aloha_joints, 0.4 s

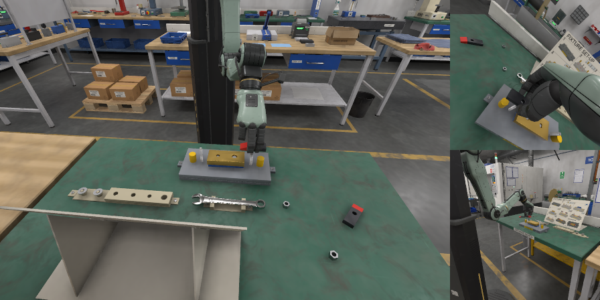R joints 15 10 106 -8 -80 10, 616 -155 966, 0 -1 -100, 89 -46 1, 23, tips 20 32 149, 31 75 150, 8 74 150, -13 51 67. Torso joints 754. Base. Camera 1065 -453 1367, -71 32 -62, 41 91 0
[0.267, 0.179, 1.859, -0.133, -1.395, 0.183, 0.20, 0.020, 0.032, 0.149, 0.031, 0.075, 0.150, 0.008, 0.074, 0.150, -0.013, 0.051, 0.067, 0.754, 0.000, 0.000, 0.000]

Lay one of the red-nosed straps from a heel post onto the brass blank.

[0.266, 0.172, 1.853, -0.134, -1.385, 0.185, 0.07, 0.021, 0.049, 0.145, 0.030, 0.069, 0.149, 0.008, 0.067, 0.147, -0.013, 0.051, 0.067, 0.754, 0.000, 0.000, 0.000]
